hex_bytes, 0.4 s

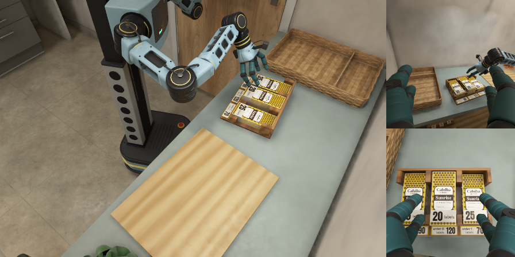R 249 690 803, 49 83 -27, -48 0 -87, 86, tips 19 -51 131, 19 51 131, -19 51 131, -19 -51 131. L 157 460 1256, 59 7 -80, -80 -5 -60, 112, tips 19 66 131, 19 -66 131, -19 -66 131, -19 66 131. Base. Camera 1687, 0 79 62, 100 0 0

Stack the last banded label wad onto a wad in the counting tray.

7EB81B7A78018887FB3AB800800800800800800800800800800800800801804802800800800000800800800800800800800800800800800800800800800
